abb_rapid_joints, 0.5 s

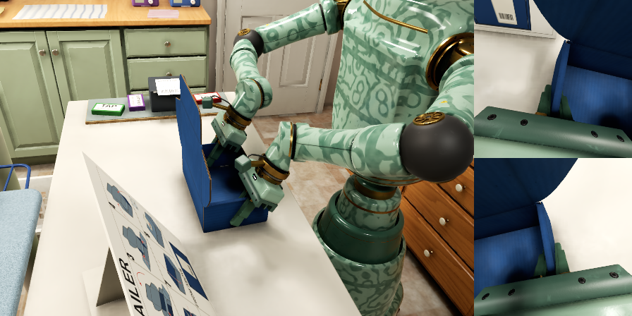R joints 75 16 -89 97 66 -99 112, 526 -11 28, 53 2 -85, 5 -100 1, 9. L joints 98 44 -119 117 62 -73 115, 509 208 26, 52 3 -85, 6 -100 0, 9. Torso joints 325. Base. Camera 691 795 606, -24 -79 -57, -97 25 6
T_ROB_R: MoveAbsJ [74.6,15.6,-88.9,97.5,66.4,-99.3,112.1], vmax, fine, tool0;
T_ROB_R: g_MoveTo 9.2;
T_ROB_L: MoveAbsJ [98.4,44.3,-119.5,116.5,61.8,-73.4,115.2], vmax, fine, tool0;
T_ROB_L: g_MoveTo 8.9;
Set_torso [325.3];
Set_base [0.0,0.0,0.0];

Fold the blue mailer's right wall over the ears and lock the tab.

T_ROB_R: MoveAbsJ [73.3,14.8,-90.2,95.7,63.9,-98.6,112.3], vmax, fine, tool0;
T_ROB_R: g_MoveTo 29.6;
T_ROB_L: MoveAbsJ [98.1,44.3,-119.5,116.6,61.0,-73.5,115.7], vmax, fine, tool0;
T_ROB_L: g_MoveTo 0.3;
Set_torso [323.9];
